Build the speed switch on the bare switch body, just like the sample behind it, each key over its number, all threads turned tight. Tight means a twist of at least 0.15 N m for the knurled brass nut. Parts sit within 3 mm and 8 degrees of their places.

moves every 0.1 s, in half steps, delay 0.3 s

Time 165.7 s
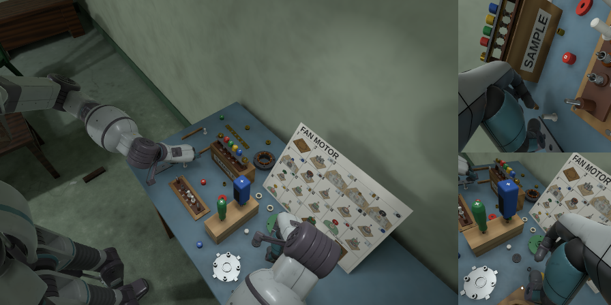C552 R527699326470595490533520592008t524538633i526578636m509554592e464689235 L452737432491587549403504476010t524463633i526420636m508445593e339681470

L494500501472478487500
L494506501472478487500
L495510504471478489500
L495514504471478489500
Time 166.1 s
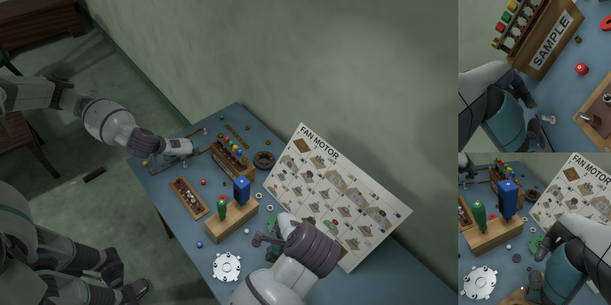C552 R527699326470595490533520592008t524538633i526578636m509554592e464689235 L451736431492596528408504460010t524463633i526420636m508445593e334680470

L496514502474480489500e470496498
L496512499483488493500
hold
hold
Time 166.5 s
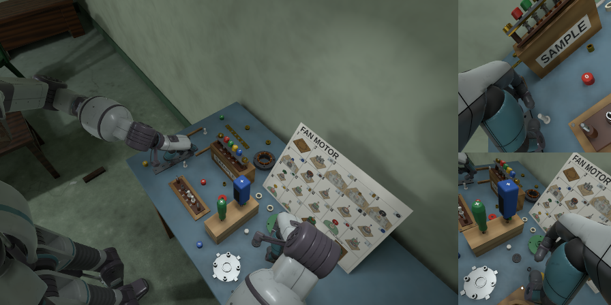C552 R527699326470595490533520592008t524538633i526578636m509554592e464689235 L450738430497600507416501446010t524463633i526420636m508445593e328680469

hold
hold
L505508503t501499500i500501500
L510516507t500498499i500502499m500500498
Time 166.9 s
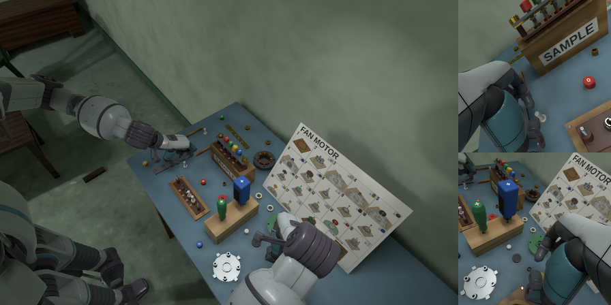C552 R527699326470595490533520592008t524538633i526578636m509554592e464689235 L450740430500600500419500441010t524463633i526420636m508445593e325680469

L510524507t500499500i500501500m500501500
L507526505t500498499i500501499m500500498
L503524502t500499500m500500497
L502518501
